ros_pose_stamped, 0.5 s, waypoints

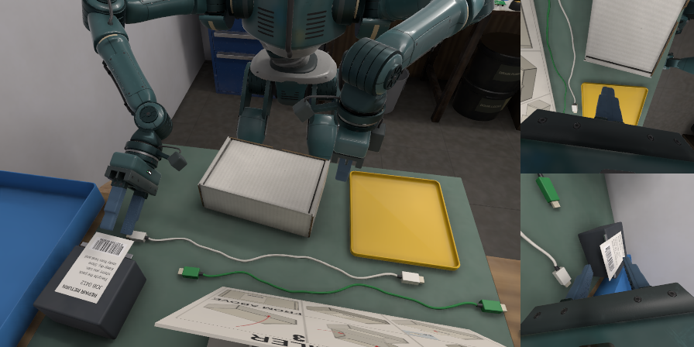R 712 -241 87, 90 -8 -43, 43 -4 90, 55. L 575 145 145, 1 -1 -100, -99 15 -1, 0. Base. Camera 994 70 585, -66 -12 -74, -17 99 -1
right_pose: {position: {x: 0.7116, y: -0.2412, z: 0.0874}, orientation: {x: 0.624, y: 0.571, z: 0.362, w: 0.392}}
right_gripper: {position: 0.0554}
left_pose: {position: {x: 0.5754, y: 0.1447, z: 0.1454}, orientation: {x: -0.650, y: 0.759, z: -0.007, w: 0.000}}
left_gripper: {position: 0.0000}
base: {forward: 0.0000, left: 0.0000, turn_left: 0.000}

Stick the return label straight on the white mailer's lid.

right_pose: {position: {x: 0.7391, y: -0.2432, z: 0.0842}, orientation: {x: 0.623, y: 0.571, z: 0.363, w: 0.393}}
left_pose: {position: {x: 0.5749, y: 0.1456, z: 0.1457}, orientation: {x: -0.650, y: 0.760, z: -0.007, w: 0.000}}
base: {forward: -0.0001, left: -0.0003, turn_left: 0.000}
